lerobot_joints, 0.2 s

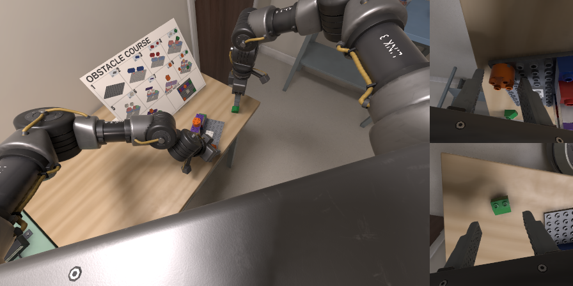R joints 93 22 -125 75 -57 11 84, 600 -254 88, 0 0 -100, -88 47 0, 56. L joints 66 6 -106 99 -39 -39 102, 432 -97 29, 27 -47 -84, 87 50 0, 46. Torso joints 863. Camera 113 -18 680, 46 -13 -88, -27 -96 0
{"right_j1.pos": 93.0, "right_j2.pos": 21.7, "right_j3.pos": -125.2, "right_j4.pos": 75.1, "right_j5.pos": -57.2, "right_j6.pos": 11.0, "right_j7.pos": 83.6, "right_grip.pos": 51, "left_j1.pos": 65.9, "left_j2.pos": 6.0, "left_j3.pos": -105.7, "left_j4.pos": 98.6, "left_j5.pos": -39.1, "left_j6.pos": -39.3, "left_j7.pos": 102.1, "left_grip.pos": 42, "t1.pos": 863.2}

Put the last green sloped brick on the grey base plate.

{"right_j1.pos": 92.2, "right_j2.pos": 21.5, "right_j3.pos": -125.4, "right_j4.pos": 74.2, "right_j5.pos": -56.7, "right_j6.pos": 10.9, "right_j7.pos": 83.2, "right_grip.pos": 51, "left_j1.pos": 66.7, "left_j2.pos": 5.9, "left_j3.pos": -105.3, "left_j4.pos": 99.3, "left_j5.pos": -40.5, "left_j6.pos": -39.2, "left_j7.pos": 103.6, "left_grip.pos": 42, "t1.pos": 863.8}
